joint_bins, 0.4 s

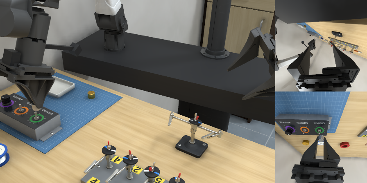R joints 6 18 106 34 97 17, 449 -269 81, 38 -8 -92, 21 98 0, 19. L joints 26 -57 171 7 61 19, 210 122 114, 47 -76 -44, 56 65 -51, 75. Camera 891 210 478, -76 -39 -52, -46 89 0

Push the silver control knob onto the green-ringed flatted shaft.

125 127 135 120 127 122 30 128 128 128 128 128 128 255
